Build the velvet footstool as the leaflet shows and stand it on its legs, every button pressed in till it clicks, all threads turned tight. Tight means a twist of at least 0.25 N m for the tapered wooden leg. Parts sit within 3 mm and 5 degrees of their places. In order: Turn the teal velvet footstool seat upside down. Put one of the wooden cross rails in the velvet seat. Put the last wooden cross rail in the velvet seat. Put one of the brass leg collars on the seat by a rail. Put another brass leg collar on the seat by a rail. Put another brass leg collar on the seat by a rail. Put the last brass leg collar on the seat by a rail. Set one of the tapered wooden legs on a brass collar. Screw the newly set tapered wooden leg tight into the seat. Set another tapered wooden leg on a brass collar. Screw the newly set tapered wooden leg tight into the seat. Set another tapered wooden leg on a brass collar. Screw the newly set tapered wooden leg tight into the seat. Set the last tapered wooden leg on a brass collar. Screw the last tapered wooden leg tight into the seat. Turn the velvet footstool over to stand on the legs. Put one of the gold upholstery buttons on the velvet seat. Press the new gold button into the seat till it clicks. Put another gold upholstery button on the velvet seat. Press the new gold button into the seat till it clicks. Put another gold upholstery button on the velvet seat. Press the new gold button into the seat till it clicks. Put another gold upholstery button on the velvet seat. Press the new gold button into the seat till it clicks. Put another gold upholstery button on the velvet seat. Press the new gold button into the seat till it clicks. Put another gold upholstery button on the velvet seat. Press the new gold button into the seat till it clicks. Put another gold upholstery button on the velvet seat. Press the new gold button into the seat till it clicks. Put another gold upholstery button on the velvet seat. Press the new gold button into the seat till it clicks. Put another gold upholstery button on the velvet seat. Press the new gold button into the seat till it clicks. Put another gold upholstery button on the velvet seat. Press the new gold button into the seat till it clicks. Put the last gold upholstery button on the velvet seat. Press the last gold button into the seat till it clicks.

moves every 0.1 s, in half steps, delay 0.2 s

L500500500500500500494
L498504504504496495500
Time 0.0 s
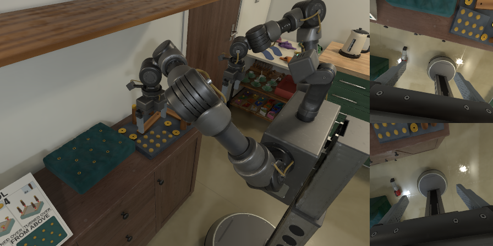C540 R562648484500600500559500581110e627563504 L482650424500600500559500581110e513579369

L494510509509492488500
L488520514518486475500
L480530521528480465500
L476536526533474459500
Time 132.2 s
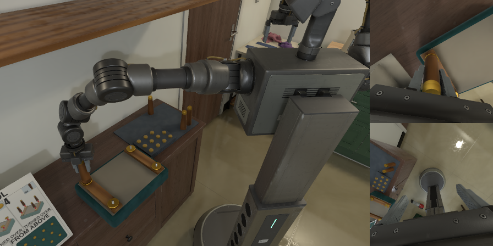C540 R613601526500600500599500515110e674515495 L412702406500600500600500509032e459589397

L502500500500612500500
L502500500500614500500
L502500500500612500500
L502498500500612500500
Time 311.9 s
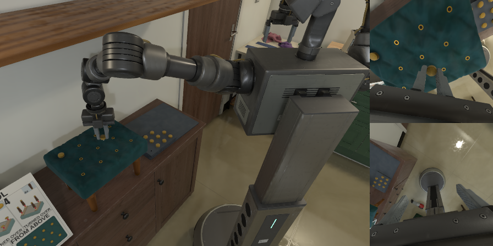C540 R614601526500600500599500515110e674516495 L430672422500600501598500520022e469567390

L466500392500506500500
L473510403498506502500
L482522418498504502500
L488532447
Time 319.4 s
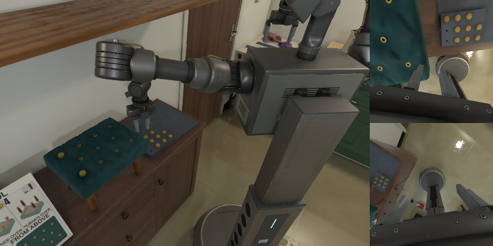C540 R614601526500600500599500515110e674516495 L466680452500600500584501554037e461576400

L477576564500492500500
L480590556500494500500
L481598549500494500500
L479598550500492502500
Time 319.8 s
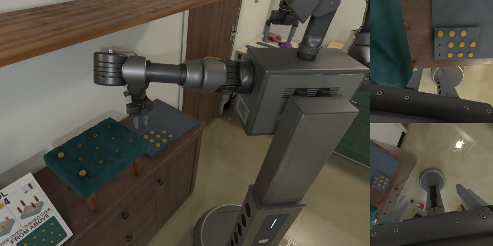C540 R614601526500600500599500515110e674516495 L462692468500600500580500560037e453590415

L477598550500492502500
L477596552502494502500
L479596548502494502500
L480592543500494502500
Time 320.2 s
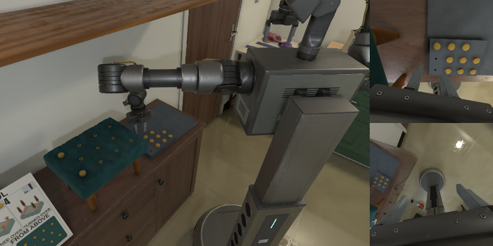C540 R614601526500600500599500515110e674516495 L457712479500600499576500565037e450606428

L484576531
L491552518500498500500
L495526507
hold
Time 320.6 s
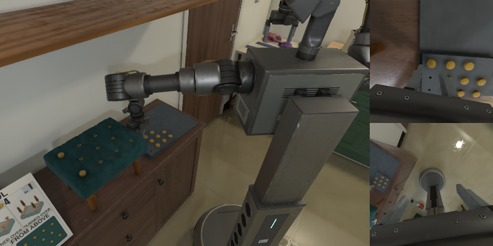C540 R613601526500600500599500515110e674516495 L454729486500600499574500567037e451620438

hold
hold
hold
L500510500
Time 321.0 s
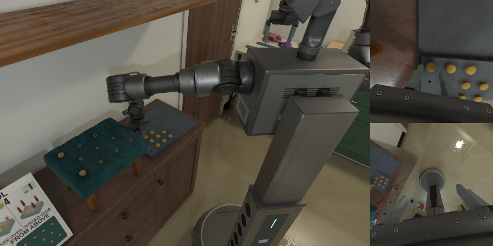C540 R614601526500600500599500515110e674516495 L454731487500600500574500567037e451623440

L500518500
L500524498
L500522498
L502514500
L500504500500500502500
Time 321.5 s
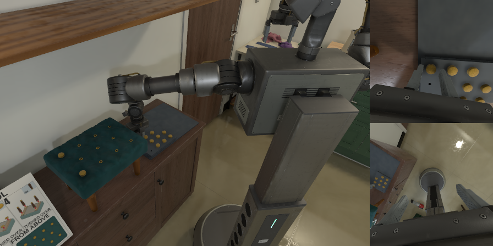C540 R614601526500600500599500515110e674516495 L453734487500600500574500567037e452625441

hold
hold
hold
L500500500500500500463
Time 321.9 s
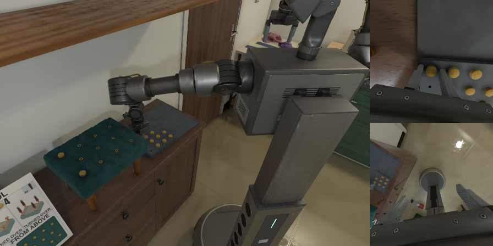C540 R614601526500600500599500515110e674516495 L453736487500600500574500567037e452626441

hold
hold
hold
hold
hold
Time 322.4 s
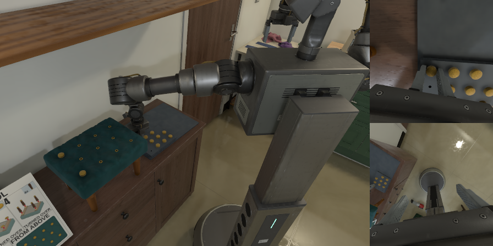C540 R614601526500600500599500515110e674516495 L453736487500600500574500567023e452626441

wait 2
L502482500
L502464500
L500452500
L500446500
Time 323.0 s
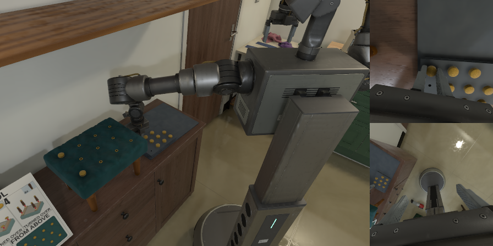C540 R613601526500600500599500515110e674516495 L454734487500600500574500567022e452625441

L499426492
L500404484500502500500
L499390470500506500500
L500392458500508498500
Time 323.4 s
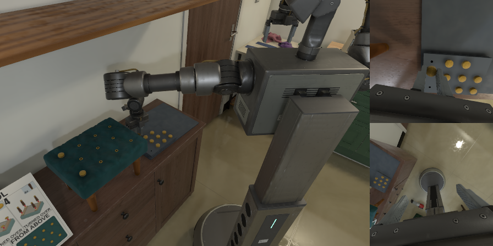C540 R613601526500600500599500515110e674516495 L453721486499600500574501567022e450618437

L497392452500508498500
L497394450500508498500e509426436
L497394450500510500500e514434435
L496396448500510500500
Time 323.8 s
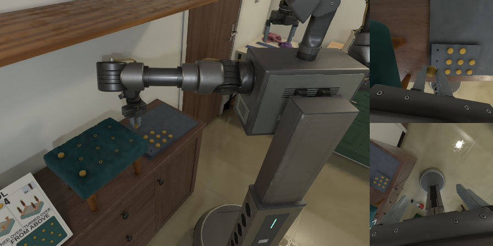C540 R614601526500600500599500515110e674516495 L453699478500600500577500563022e450602426

L494404444500510498500
L490414437498512498500e531422439
L484440421498516500500
L478468406500518500500
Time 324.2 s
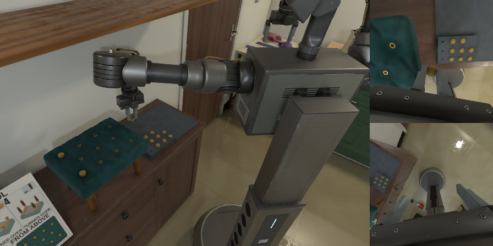C540 R614601526500600500599500515110e674515495 L452678467500600501582500558022e454588412

L468488396500520500500
L457498391500522500500
L446500395500522500500
L436500400500522500500
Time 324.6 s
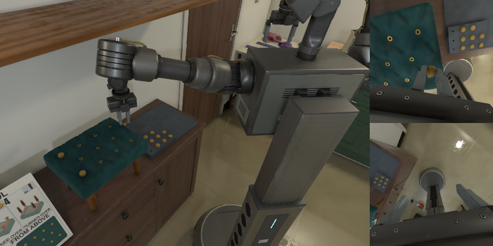C540 R614601526500600500599500515110e674516495 L447672447500600500589500546022e462574398

L427500408500524500500
L422500415500524500500
L417500419498522500500
L414502426498520502500
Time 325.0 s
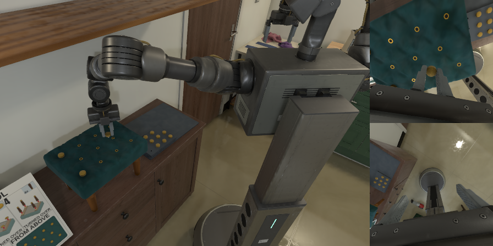C540 R614601526500600500599500515110e674516495 L433672427500600501595499531022e469569390

L419512435498518502500
L431522446498516502500
L454532466500512500500
L478534485
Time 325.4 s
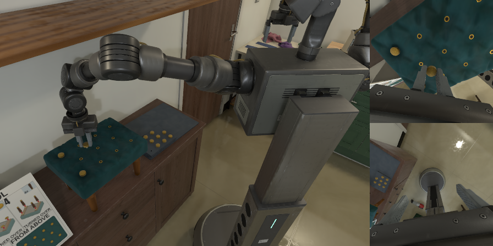C540 R614601526500600500599500515110e674516495 L416674413500600500598500518022e467570392

L495524497
hold
hold
hold
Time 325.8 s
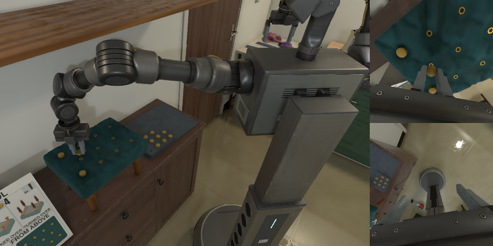C540 R613601526500600500599500515110e674516495 L412679409500600500599500514022e464575395

hold
L498502498
hold
L500506498
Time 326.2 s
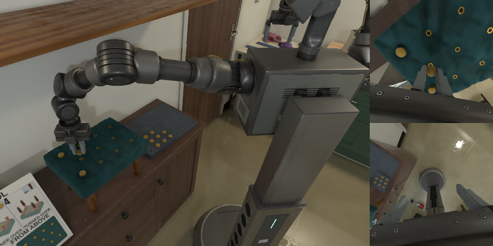C540 R614601526500600500599500515110e674516495 L412679409500600500599500514022e464575395

L502508498
L502510500
L502510500
L500512500
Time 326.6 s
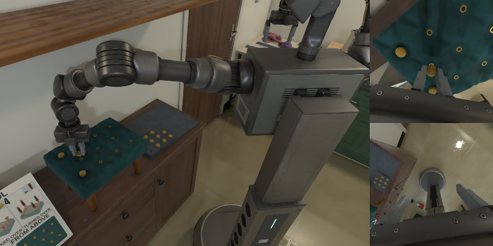C540 R614601526500600500599500515110e674516495 L412681409500600500599500514022e463575395

L500512500
L500512502
L502510500
L502510500
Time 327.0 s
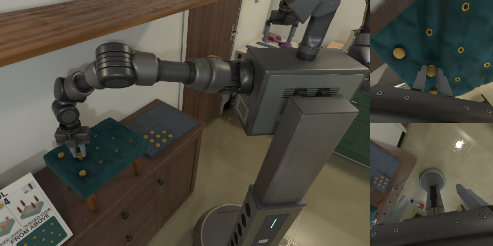C540 R613601526500600500599500515110e674516495 L412683409500600500599500514022e463577395

L500510500
L500508500
hold
hold
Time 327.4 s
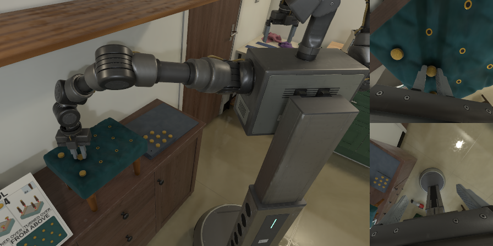C540 R614601526500600500599500515110e674516495 L412685409500600500599500514022e462578395

hold
L500500500500500500510
L500500500500500500507
hold
hold
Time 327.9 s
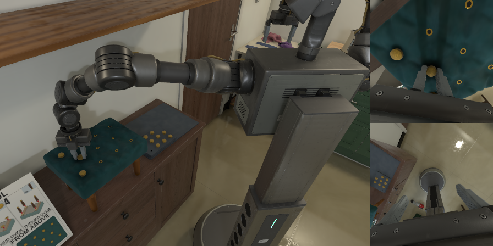C540 R614601526500600500599500515110e674516495 L412686409500600500599500514023e462579395

L502498500
L502488500
L500482500
L500484500
hold
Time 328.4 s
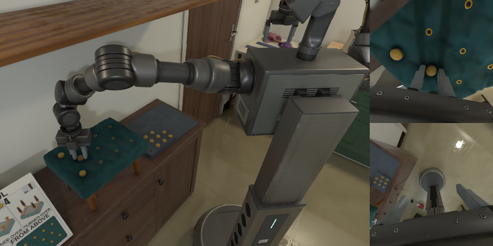C540 R613601526500600500599500515110e674516495 L412685409500600500599500514029e462578395

hold
L500500500500500500484
hold
hold
hold
